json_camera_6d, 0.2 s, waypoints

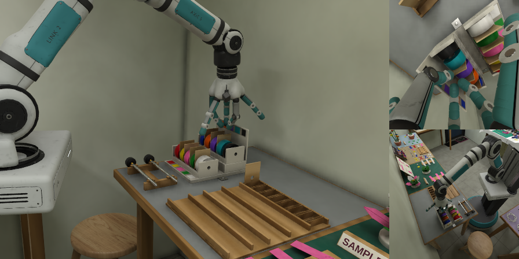R 97 -18 1160, 2 92 39, -51 -33 79, 13, tips 0 -14 146, 108 -35 134, 9 12 147, -9 12 147, -109 -35 132. Base. Camera 448, 4 -96 -28
{"arm": {"position": [0.097, -0.018, 1.160], "rotation": [-0.859, 0.218, -0.463, -0.512, -0.327, 0.794], "gripper": 0.013, "thumb": [0.000, -0.014, 0.146], "index": [0.108, -0.035, 0.134], "middle": [0.009, 0.012, 0.147], "ring": [-0.009, 0.012, 0.147], "little": [-0.109, -0.035, 0.132]}, "base": [0.000, 0.000, 0.000]}

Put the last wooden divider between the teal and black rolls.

{"arm": {"position": [0.138, 0.028, 1.058], "rotation": [-0.858, 0.230, -0.460, -0.513, -0.325, 0.794], "gripper": 0.013, "thumb": [0.000, -0.013, 0.146], "index": [0.112, -0.036, 0.130], "middle": [0.009, 0.012, 0.147], "ring": [-0.009, 0.012, 0.147], "little": [-0.112, -0.036, 0.130]}, "base": [0.000, 0.000, 0.000]}
